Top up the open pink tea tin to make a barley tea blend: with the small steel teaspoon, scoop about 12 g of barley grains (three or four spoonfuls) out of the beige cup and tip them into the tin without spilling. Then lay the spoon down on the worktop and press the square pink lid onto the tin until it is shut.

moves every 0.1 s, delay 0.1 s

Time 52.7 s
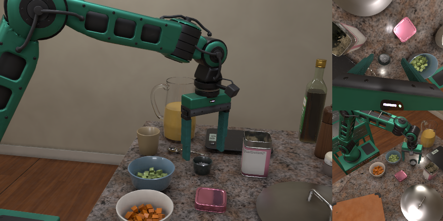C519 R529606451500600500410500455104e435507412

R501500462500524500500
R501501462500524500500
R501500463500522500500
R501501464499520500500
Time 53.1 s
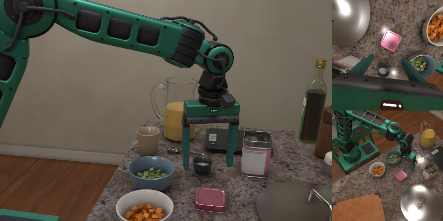C519 R530607433500600500400500496104e433504402

R500501473499514500500
R500500482500509500500
R499499491500505500500
R499499497
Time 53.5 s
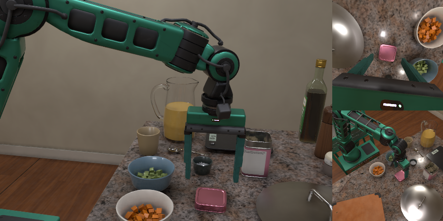C519 R530608423500600500401500515104e432504399

hold
hold
R499504501
R499510500
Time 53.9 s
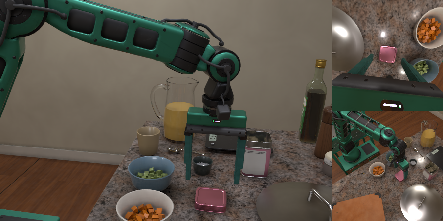C519 R530608422500600500401500516104e432504399

R499517500
R499521500
R499522501
R499519501
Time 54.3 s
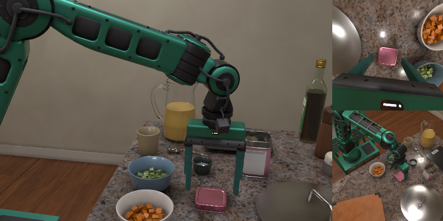C519 R531617422500600500401500516104e436505399

R498515500
R498510500
R499505500
hold
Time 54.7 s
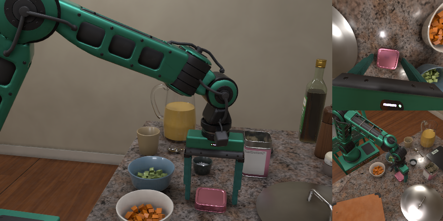C519 R530623422500600500401500516104e437506400

R499499500
hold
R499499500500500500460
R499499500500500500460
R499499500500500500460
hold
R498499501500500500460
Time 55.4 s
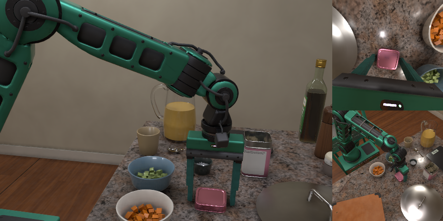C519 R531623422500600500401500516081e438506400

R498499501500500500490
R499497500500500499490
R499491500500500499490
R499484501
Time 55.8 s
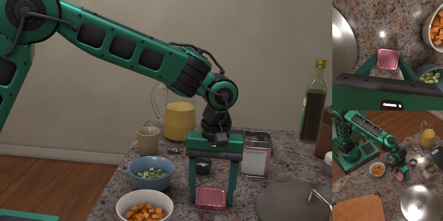C519 R530623422500600500401500516081e437506400

R500473502
R503463504
R509457510
R516456516
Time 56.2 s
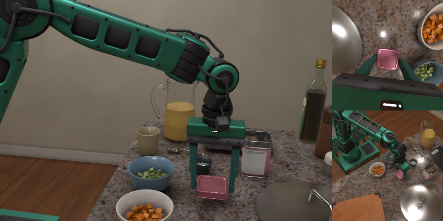C519 R532609424501600500401501516081e434505400

R521457520
R525459523
R530467528
R533478532
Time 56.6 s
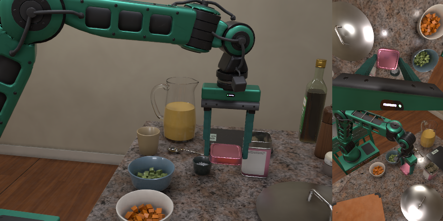C519 R542591433500600500401500516081e442509407

R535489534
R535496534500500500500
R532501530
R529502527
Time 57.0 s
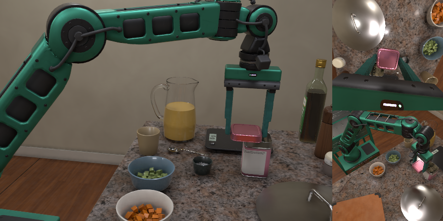C519 R556586445500600500401500516081e455520416

R521501520
R512501514
R505501507
hold
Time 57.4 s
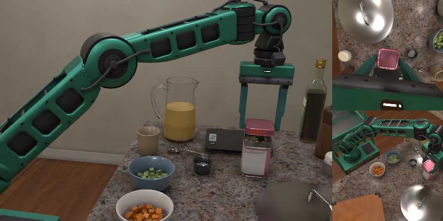C519 R565587454500600500401500516081e467533423

R498500500
hold
R498500501
R498503506
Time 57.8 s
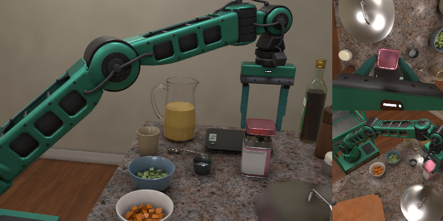C519 R566587455500600500401500516081e468535424

R499506511
R499509513e519525505
R499511511
R499511507
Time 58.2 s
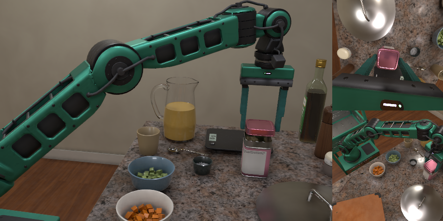C519 R567589459500600500401500516081e469537426

R498510503
R497505500
R497501500
hold
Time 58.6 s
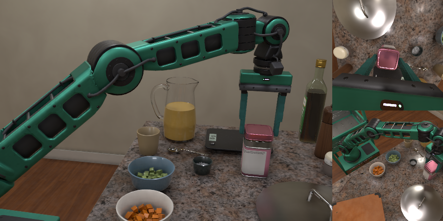C519 R567594460500600500401500516081e469537426

hold
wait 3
R498501500
R498502500
R497503500
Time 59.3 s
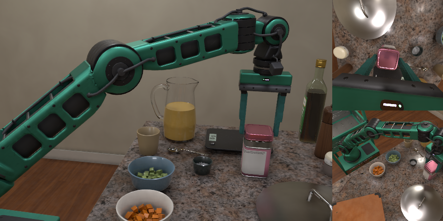C519 R567594461500600500401500516081e469537426

R497503500
R498503500
R498504500
R498504500
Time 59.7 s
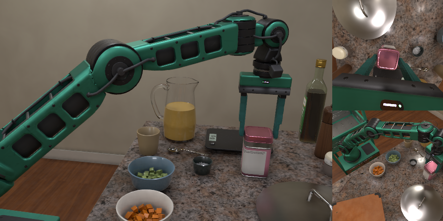C519 R567595461500600500401500516081e469537426

R498504500
R497504500
R497503500
R498502500
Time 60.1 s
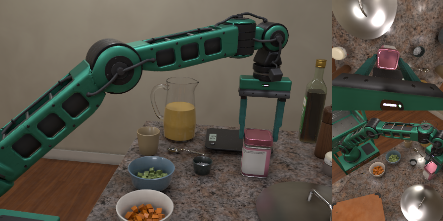C519 R567598461500600500401500516081e469536426

R498503500
R498500500
hold
hold
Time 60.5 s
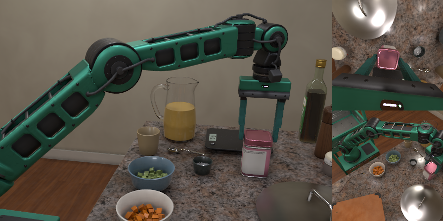C519 R567598461500600500401500516081e469536426

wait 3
R498503500
R498506500
R498508500
R498510500
R498510500
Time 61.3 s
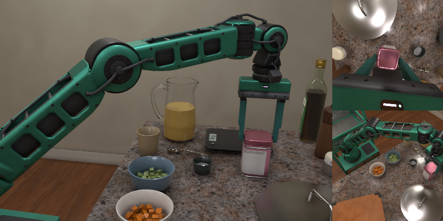C519 R567598461500600500401500516081e469536426

R498512500
hold
R498511500
R498507500
R498503500
R498500500
R498498500
R498496500
R498495500
hold
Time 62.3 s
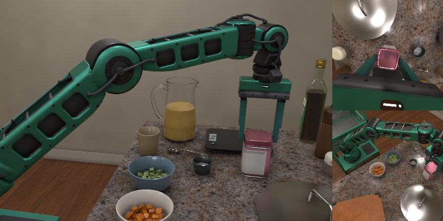C519 R567598461500600500401500516081e469536426

hold
R497498500
hold
hold
hold
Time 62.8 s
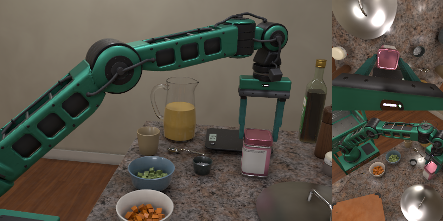C519 R567597461500600500401500516081e469536426

R498501500
R498504500
hold
hold
R498501500500500500525
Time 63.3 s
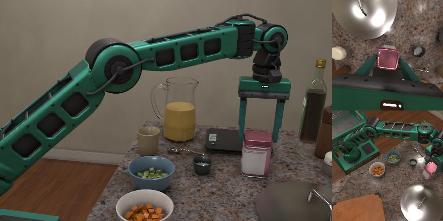C519 R567598461500600500401500516081e469536426

hold
hold
hold
hold
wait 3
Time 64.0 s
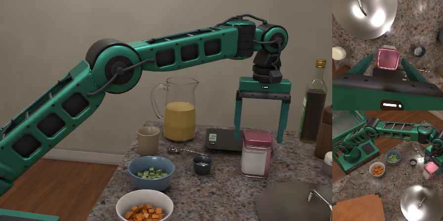C519 R567599461500600500401500516106e469536426

R497499500
R497493500
R497486500
R496477499
R492470498
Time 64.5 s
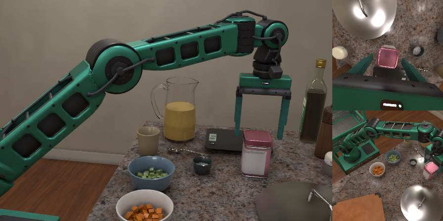C519 R567595461500600500401500516106e469536426

R482469494
R473472490
R469475489
R471480490
